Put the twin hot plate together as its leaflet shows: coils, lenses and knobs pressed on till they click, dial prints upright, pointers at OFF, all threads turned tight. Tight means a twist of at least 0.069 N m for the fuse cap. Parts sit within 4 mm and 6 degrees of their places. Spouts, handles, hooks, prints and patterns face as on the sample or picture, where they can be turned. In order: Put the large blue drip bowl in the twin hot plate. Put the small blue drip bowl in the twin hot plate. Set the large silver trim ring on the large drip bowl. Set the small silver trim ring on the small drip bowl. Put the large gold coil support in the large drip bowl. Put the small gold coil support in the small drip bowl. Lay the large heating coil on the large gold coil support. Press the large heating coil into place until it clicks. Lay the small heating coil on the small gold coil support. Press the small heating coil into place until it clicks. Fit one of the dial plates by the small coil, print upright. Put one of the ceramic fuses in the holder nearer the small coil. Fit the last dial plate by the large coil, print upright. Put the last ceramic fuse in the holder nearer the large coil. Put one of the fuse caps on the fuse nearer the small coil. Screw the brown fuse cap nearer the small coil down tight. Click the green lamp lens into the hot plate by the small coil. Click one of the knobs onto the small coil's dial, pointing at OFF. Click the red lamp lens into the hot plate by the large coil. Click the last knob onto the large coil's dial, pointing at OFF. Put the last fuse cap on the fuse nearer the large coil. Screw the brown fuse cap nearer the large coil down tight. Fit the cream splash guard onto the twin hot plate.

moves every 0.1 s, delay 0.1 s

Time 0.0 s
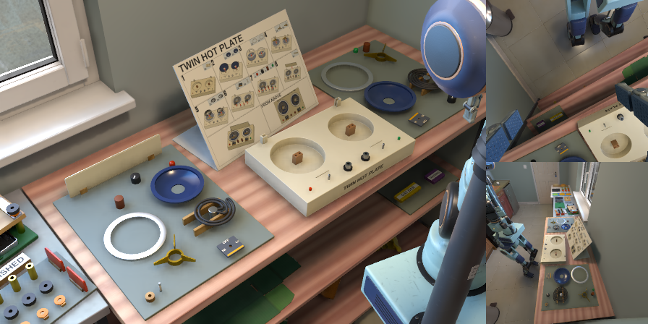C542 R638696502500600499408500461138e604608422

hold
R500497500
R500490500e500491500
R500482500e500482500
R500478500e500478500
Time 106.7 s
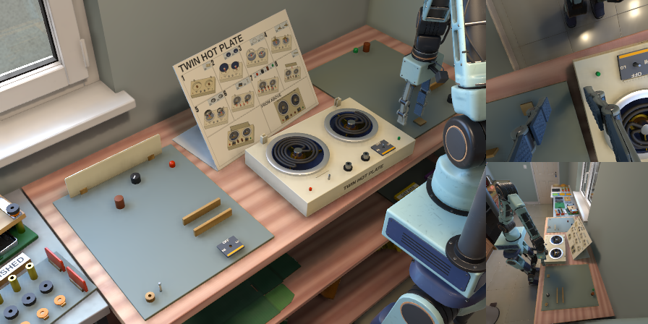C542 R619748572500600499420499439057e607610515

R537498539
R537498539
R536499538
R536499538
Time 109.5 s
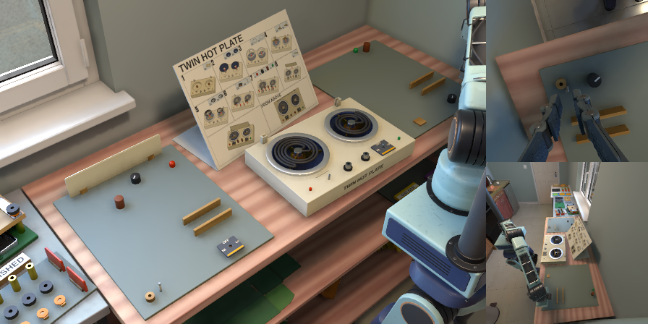C542 R673755628500600499422500437020e640658551

R500524500
R500521500
R500514500
R500506500
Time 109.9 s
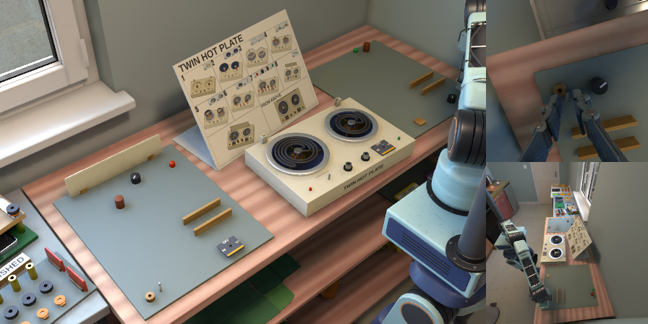C542 R673764628500600499422499437020e641663552

hold
hold
R500500500500499500480
hold
hold
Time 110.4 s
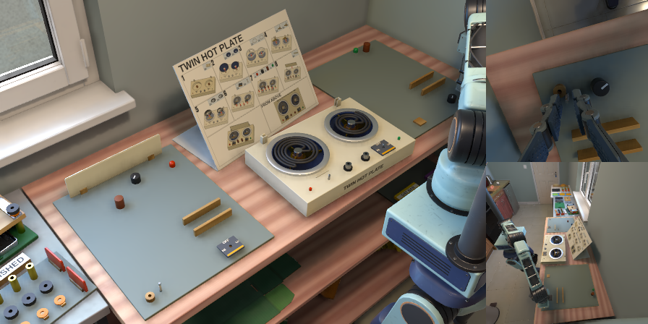C542 R673765628500600500423500437017e641664552

hold
hold
hold
R500498500
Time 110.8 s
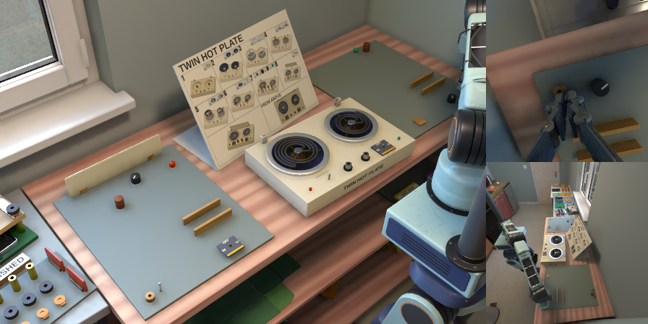C542 R673765628500600500423500436005e641664552

R500492500
R498484499e494490499
R488480488
R476480477
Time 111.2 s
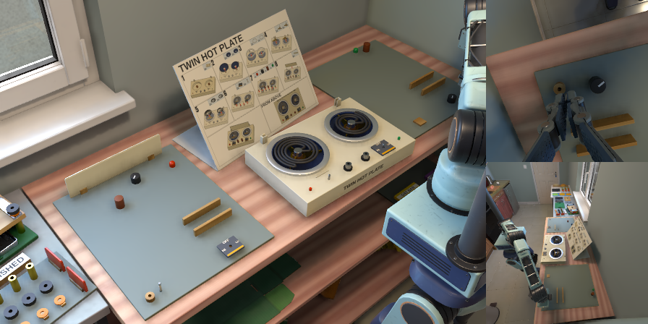C542 R672761627500600500423500437004e640662552

R467483467
R461488461
R459492459
R460492459
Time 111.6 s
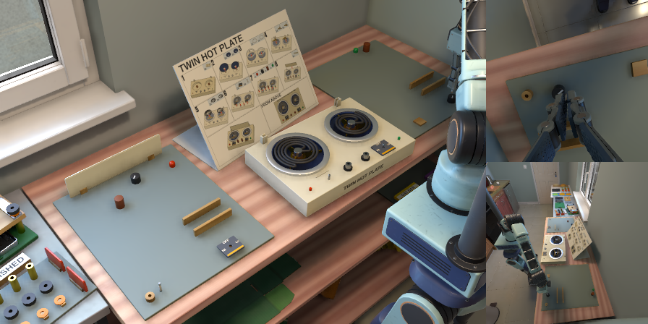C542 R657754613500600501423501436004e629640545

R460492459
R459492458
R460492459
R460492459
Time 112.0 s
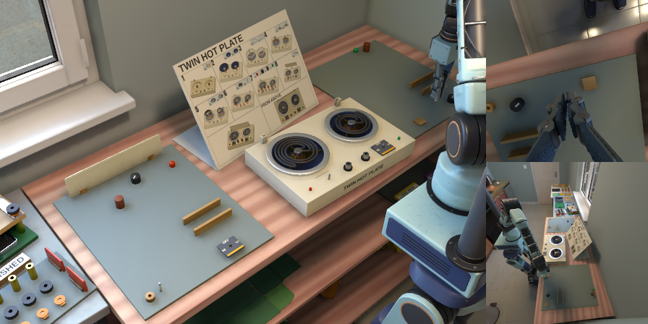C542 R640750596500600501423501437004e619624533

R460492460
R460492460
R460492460
R460492460
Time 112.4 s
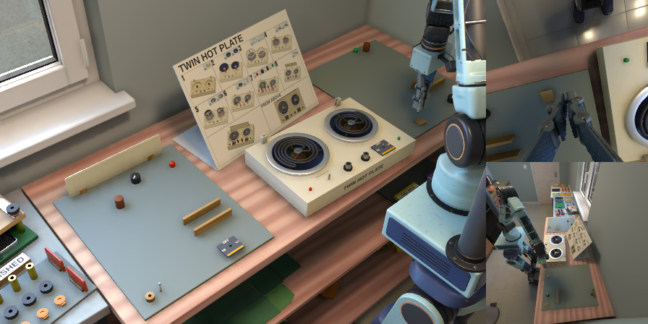C542 R623747578501600500423501437004e611613520

R460492460
R460491459
R460491459
R459492460
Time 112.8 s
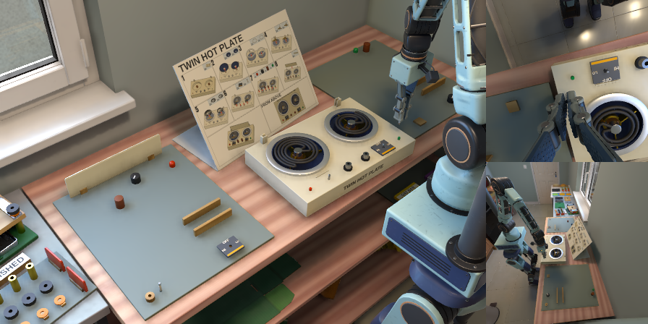C542 R605743561501600500423501437004e606606506

R460492460
R461493460
R463497463
R469502469
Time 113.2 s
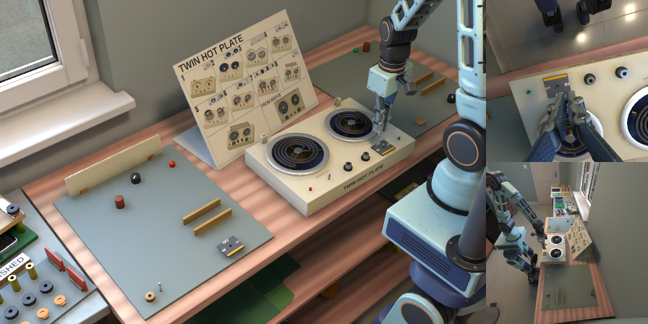C542 R588739544501600501423501436004e604601492

R482510482
R494514494
R499511501
R500504501
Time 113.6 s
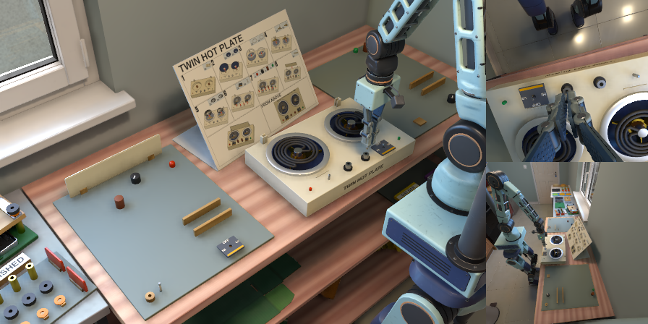C542 R581743537501600500423501436004e601601490

hold
hold
hold
hold
R500505500
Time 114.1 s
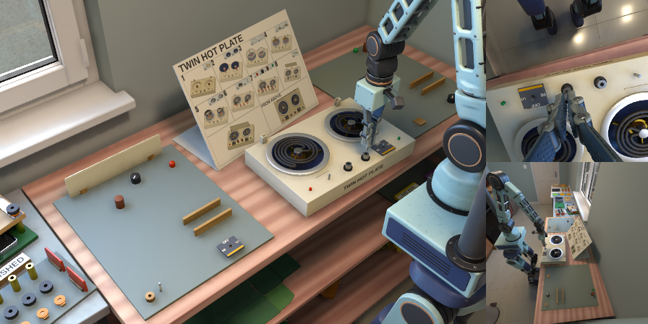C542 R581744537500600500423500437004e601601491

R500510500501500499500
R500512500
R500511500e490505505
R501511499e490505506
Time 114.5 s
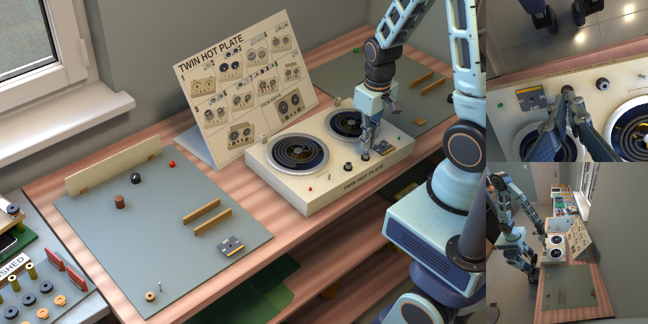C542 R581748537501600500423501437004e598602494

R500511500e493504507
R500507500e496503506
Re499501502
hold
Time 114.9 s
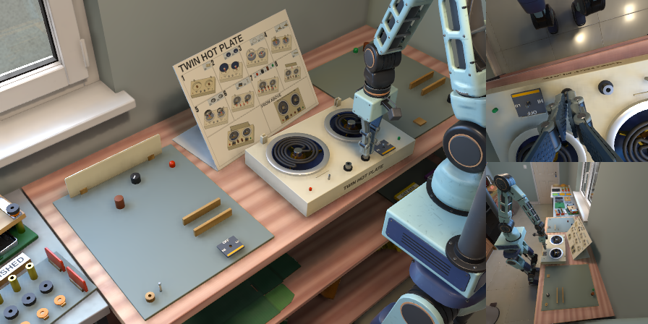C542 R582752537501600501423501437004e595604496

hold
R500500500500500500540
R500500500500500500540
R500500500500500500540
R500500500500500500540
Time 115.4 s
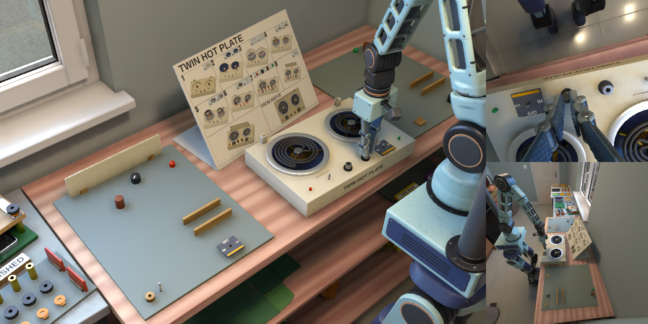C542 R582752537501600501423501437017e595604496

R500500500500500500540
R500500500500500500528
hold
hold
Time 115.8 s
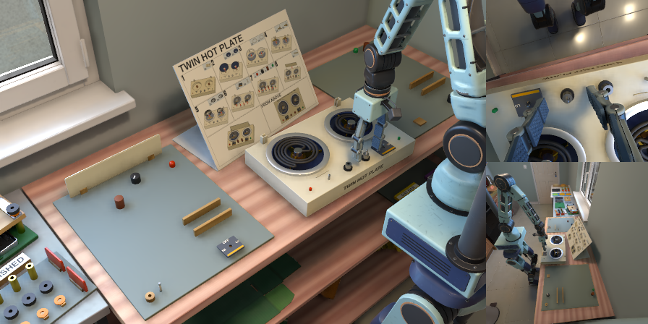C542 R582752537501600501423501437065e595604496

R499494500
R498485499
R488482491
R472489478
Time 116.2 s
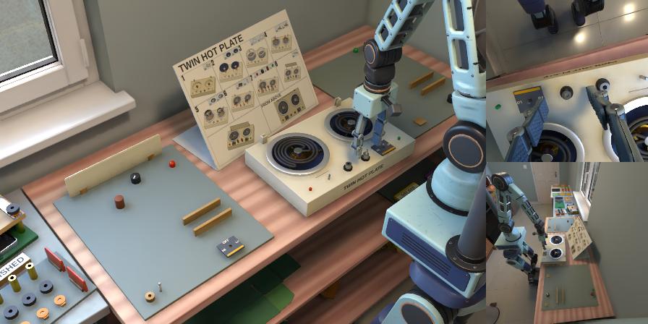C542 R581747537501600501423501437065e597603494

R460497469
R454500465
R454501465
R454502465
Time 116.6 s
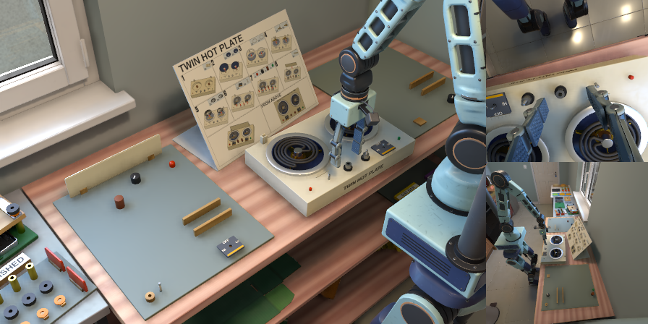C542 R563746524502600501423502437065e594602486

R454502465
R454502466499500501500
R454502466
R454501465
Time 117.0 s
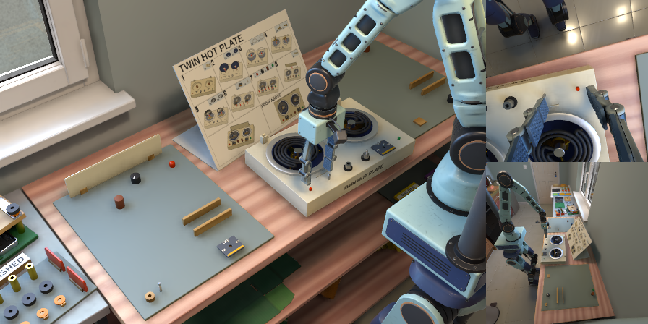C542 R544747509502600501423502437065e586604482

R454501464499500501500
R454502465
R454502466
R454502465
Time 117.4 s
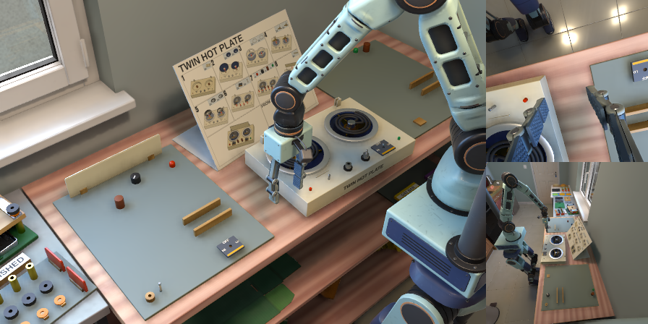C542 R524748494502600501423502437065e576607476

R454501465
R455501466
R456503467499500501500
R457507468e475519483
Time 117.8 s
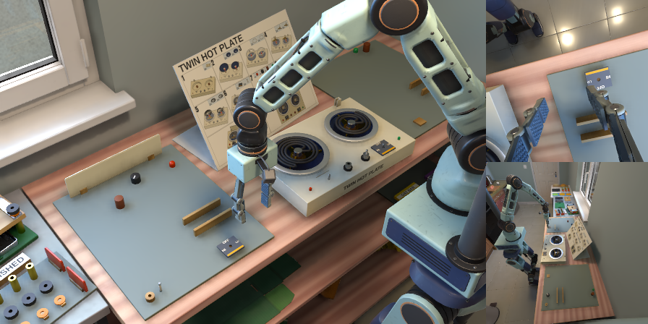C542 R506748481502600501423502437065e565614470

R468512476
R484517487
R496515498
R500507501
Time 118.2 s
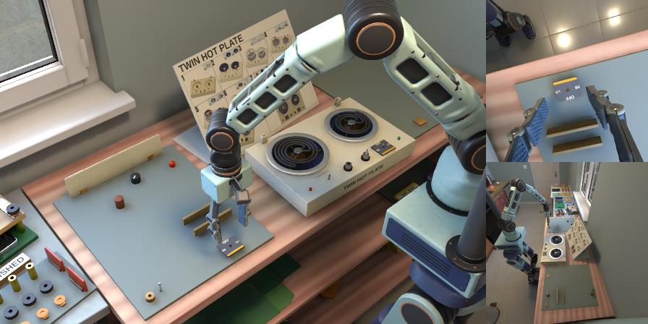C542 R493754470502600500423502437065e555622465

R501502501
R501500500500500501500
hold
hold
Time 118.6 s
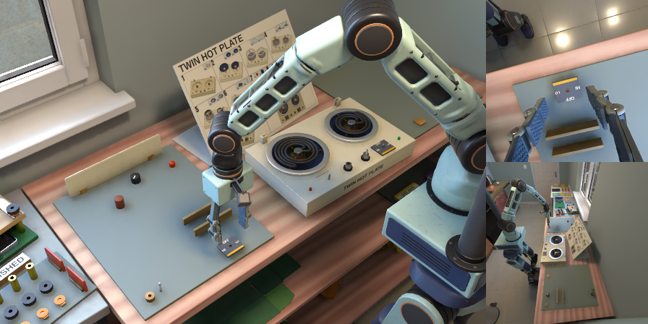C542 R493755471501600500423501437065e554622465

R499508501
R499517501
R499523501
R499524500
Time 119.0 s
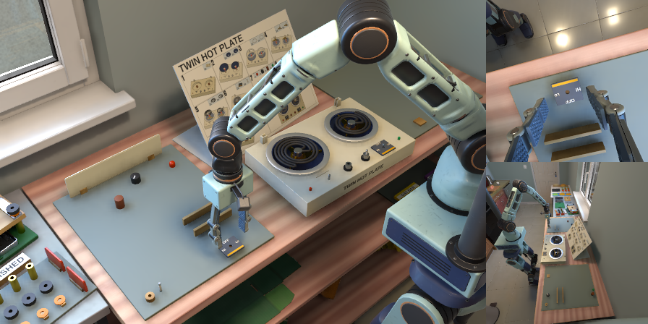C542 R493760471501600500423501437065e553624465

R500520500
R500514500
R500506500
hold
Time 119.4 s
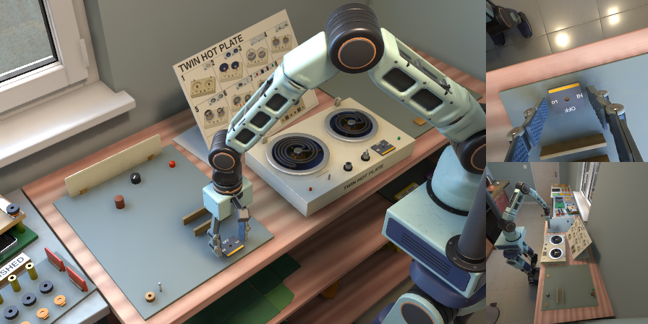C542 R493767471501600500423501437065e548629466

R501500500
hold
R500500500500500500460
R499500500500500500460
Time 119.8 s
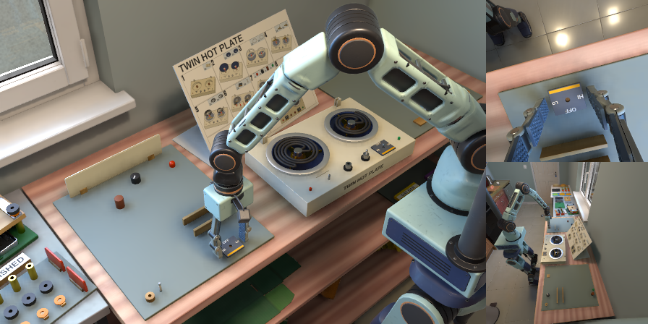C542 R493768471501600500423501437065e548629466

R500500500500500500460
R500500500500500500460
R500500500500500500490
R500500500500500500490
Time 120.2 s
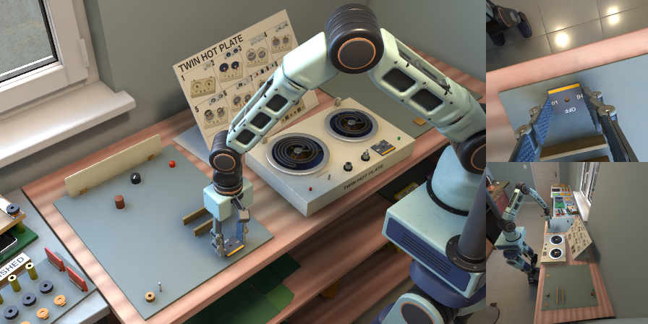C542 R493768471501600500423501437051e548629466

R500499500500500500490
R500492500
R502484501
R513479509
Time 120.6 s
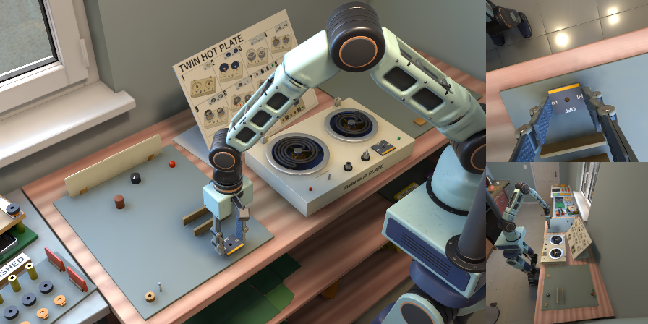C542 R493765471501600500423500437050e549628466

R525477519
R536481527500501500500
R542485532
R545488534500501499500
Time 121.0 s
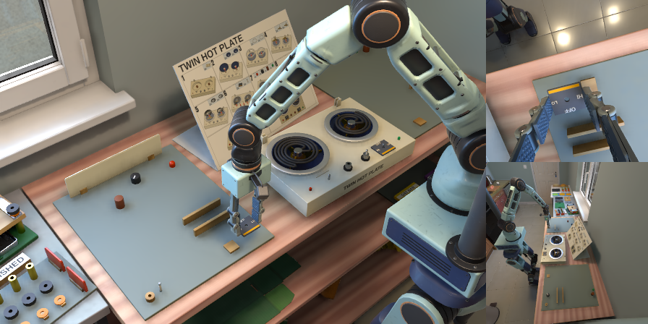C542 R505757480500600500422500437050e558619469

R544488534500501499500
R544488533500501499500
R544488533500501499500
R544488533
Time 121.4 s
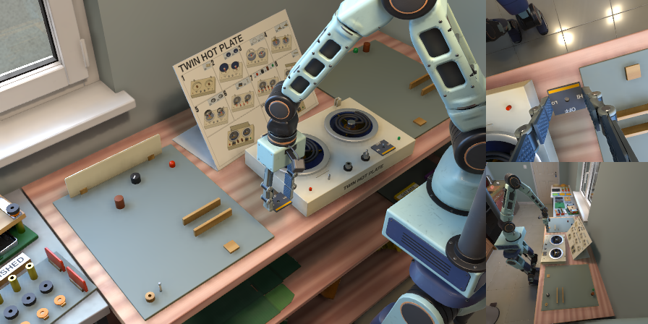C542 R524751494500600500421499438050e571610476

R544487534500501499500
R544487534
R543489533501501499500
R540494530501501499500
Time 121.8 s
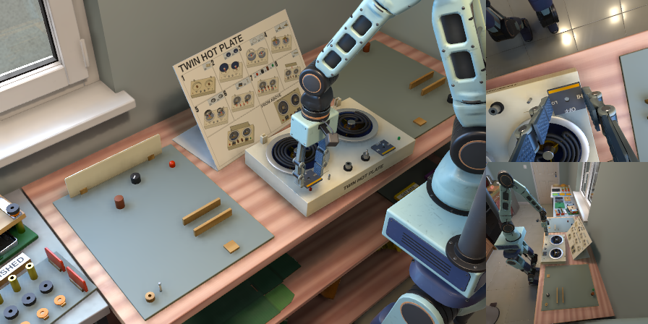C542 R543745509500600499421499439050e585604481

R534500525
R520508516
R507514506
R500511500
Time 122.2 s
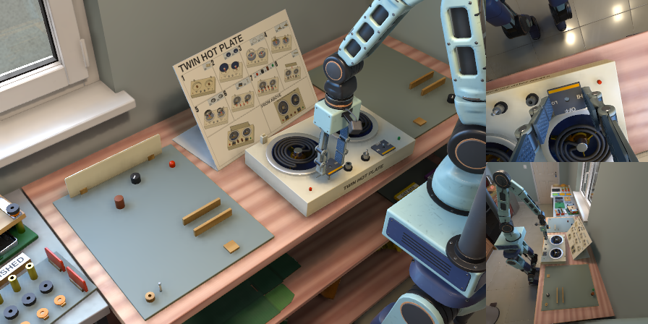C542 R555746517500600499420500440050e591602485

hold
hold
hold
R500505500
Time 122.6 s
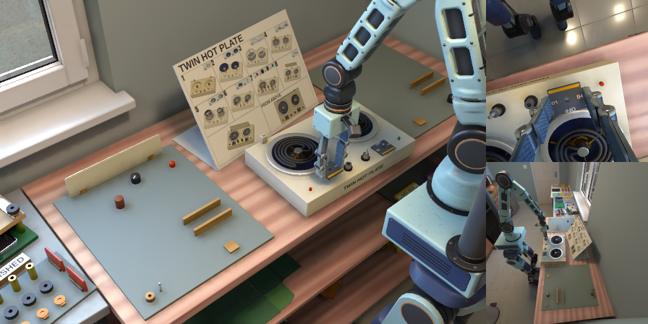C542 R555748517501600500420500440050e589603486

R501510500
R501511499
R500510499
R500510500
